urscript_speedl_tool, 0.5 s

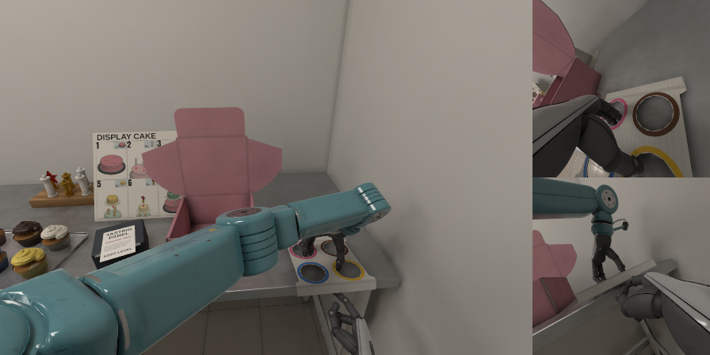R 129 545 347, -70 26 67, 62 -24 74, 0, tips 33 78 95, 29 110 121, 5 40 64. L 153 496 475, 4 98 -17, 77 -14 -63, 64, tips 15 -5 125, 21 -84 125, 4 -83 126. Base. Head 39 28. Camera 1367, 0 46 89, 100 0 0

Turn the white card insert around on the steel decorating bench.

speedl(in_tool([0.000, 0.000, 0.000, 0.00, 0.00, 0.00]), a=5) # right
rq_move(255) # right
set_thumb([0.000, 0.000, 0.000]) # right
set_index([0.000, 0.000, 0.000]) # right
set_middle([0.000, 0.000, 0.000]) # right
speedl(in_tool([0.000, 0.000, 0.000, 0.00, 0.00, 0.00]), a=5) # left
rq_move(134) # left
set_thumb([0.000, -0.014, 0.000]) # left
set_index([0.001, 0.012, 0.000]) # left
set_middle([0.000, 0.006, 0.000]) # left
set_base([0.000, 0.000, 0.000])
set_head([0.00, 0.00])
